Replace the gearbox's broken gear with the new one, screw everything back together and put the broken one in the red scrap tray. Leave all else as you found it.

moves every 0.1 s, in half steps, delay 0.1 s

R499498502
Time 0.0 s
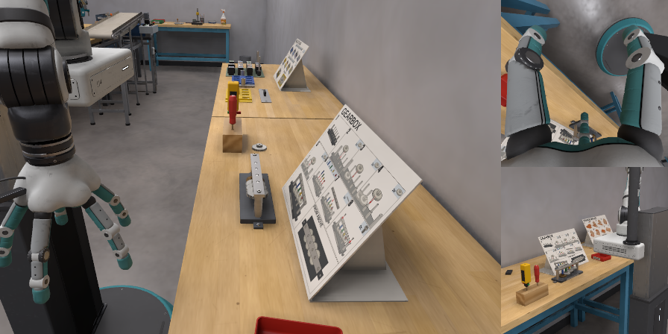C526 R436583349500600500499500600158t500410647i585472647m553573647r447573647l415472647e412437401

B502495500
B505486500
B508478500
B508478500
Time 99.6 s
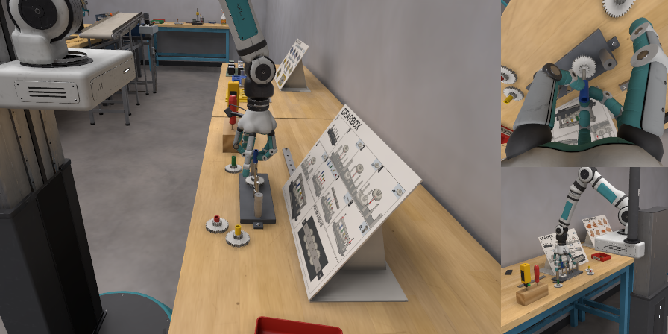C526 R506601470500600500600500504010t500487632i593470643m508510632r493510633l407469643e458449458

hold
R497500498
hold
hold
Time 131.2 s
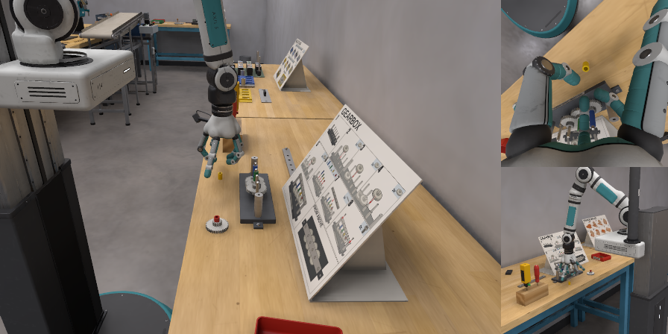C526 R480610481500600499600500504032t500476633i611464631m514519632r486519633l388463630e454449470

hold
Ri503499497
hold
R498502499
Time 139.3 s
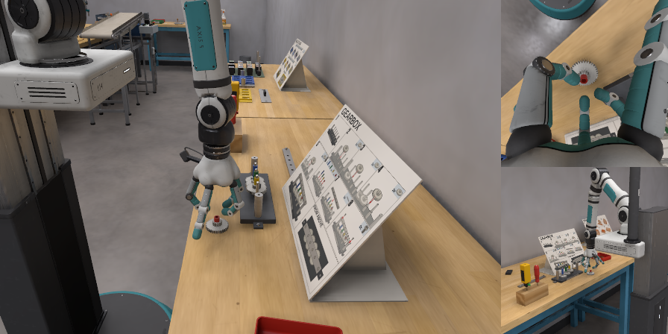C526 R483613420500600500600500504032t500476633i612464630m514519633r486519633l387463629e459451426

hold
R498512499
R498536499
R496548499
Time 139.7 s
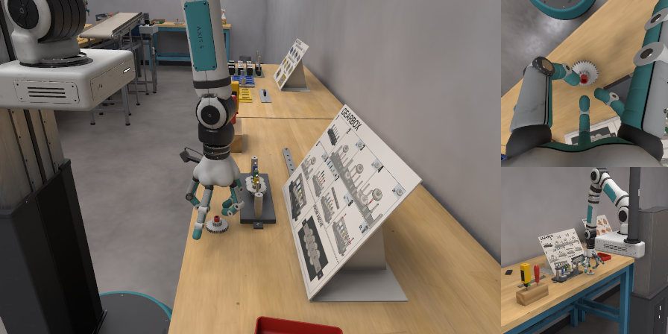C526 R483614420500600500600500504032t500476633i612464630m514519633r486519633l387463629e460452426

R496540499
R496524499
hold
hold
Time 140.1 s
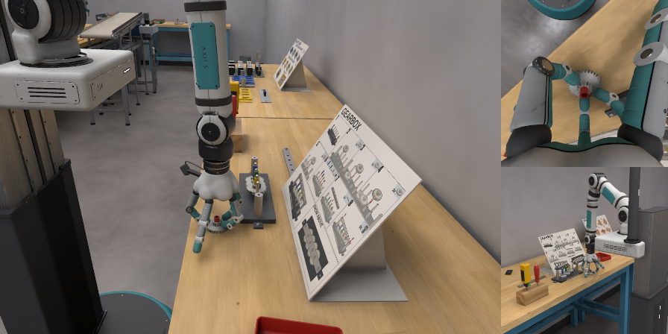C526 R482622420500600500600500504032t500476633i612464630m514519633r486519633l387463629e465459424

hold
hold
hold
R500498500
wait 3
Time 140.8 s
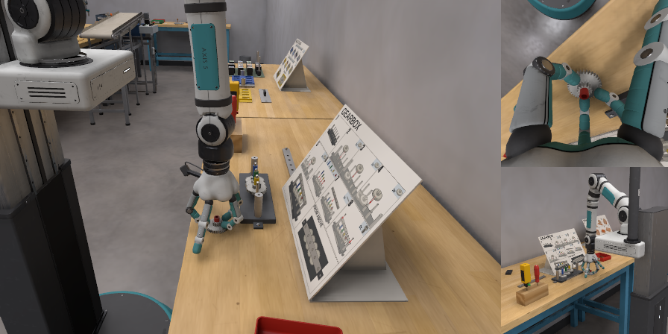C526 R482622420500600500600500504032t500476633i612464630m514519633r486519633l387463629e465460424

Rt500504500i501500499m497497500r502497500
Rt500505500m497496500r503496500
Rt500505500m497496500r503496500
Rt500505500m497496500r503496500
Rt500505500m497496500r503496500
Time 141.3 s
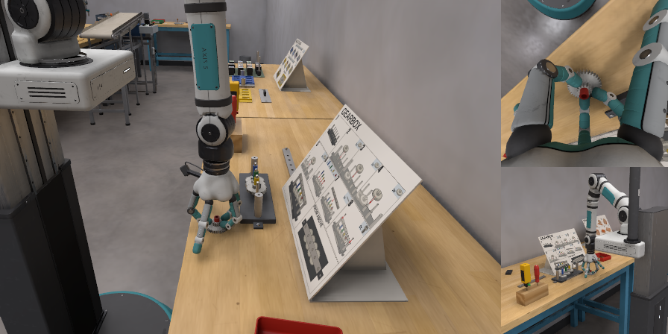C526 R482622420500600500600500504022t500481633i611464631m512516633r489515633l387463629e465460424

Rt500505500m497496500r503496500
Rt500500499m497495500r500499500
Rt500502498m499498498r501498498
Rt500504496i499500501m498497496r502497496l503501503
Rt500504497i496501503m499499497r502498497l506502505
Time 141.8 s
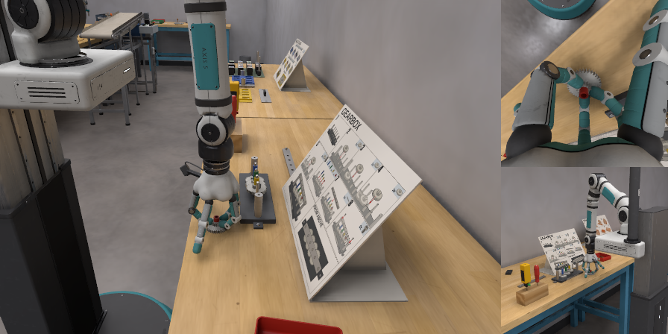C526 R482622420500600500600500504016t500483633i611464631m509512634r490513633l387463629e465459424

R499490502t500503498i496501504r502498498l506502505
R499476502m499499499r501498499l504501504
R502454501502498501500i496502503l505502504
R507430508502496501500i496501503l504501503
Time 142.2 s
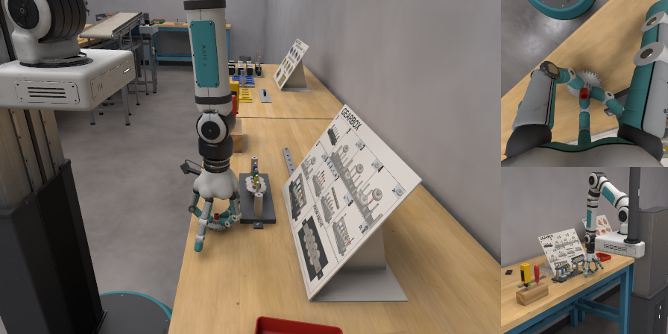C526 R483620420500600500600500504016t500484632i607465635m510513632r491513632l393465634e464458425

R521420519500494500500i496501503l501500501
R535422533500492500500i496501503m498498499r502498499l497499498
R552436547500492500500t500503498l497499498
R566454558502492501500i497501502m498498498r502497498
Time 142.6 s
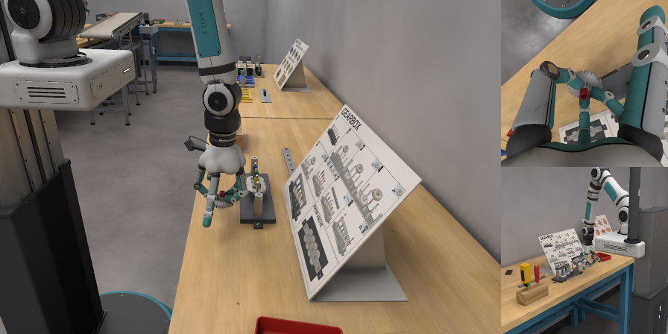C526 R487605424500600500600500508016t500484632i602467638m510513633r490513633l397467638e455446430

R571472562502492501500i497501502l501500501
R568486559501494498500
R554500548501496498500i497501501
R533512532
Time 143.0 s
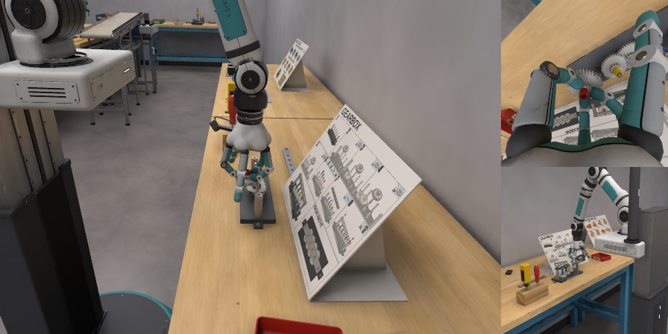C526 R502598437499600500599501514016t500484632i599468640m509513632r491513633l397466638e456445440

R514516514500498500500i498501501l501501500
R503508502501498498500i497501502
Rl502501501
Rl506502503
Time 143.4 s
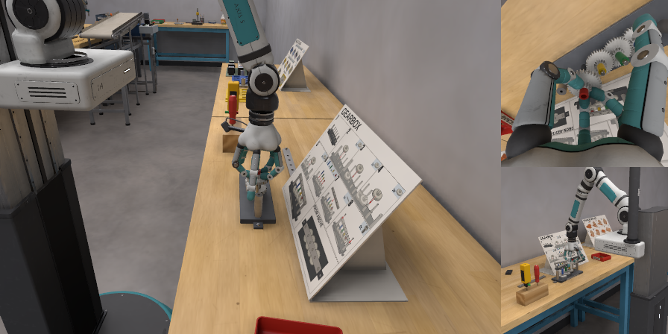C526 R507601442499600500599501515016t500484632i596469642m509513632r491513633l399467639e459448442

R498498499
R498500499l506502504
R500504497
R501508496
